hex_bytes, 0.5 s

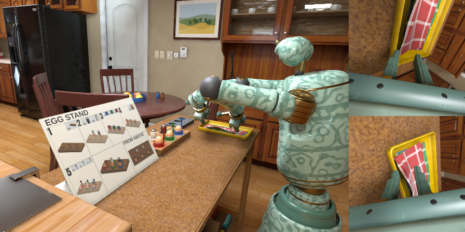R 197 396 1310, 33 73 60, 36 -68 64, 29. L 372 400 1212, 32 74 60, 37 -68 64, 29. Base. Camera 1252, 1 28 96, 100 -4 0

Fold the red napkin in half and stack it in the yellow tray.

8138446ABA438017FD9E27E98516A5A317E87E99EB800800800
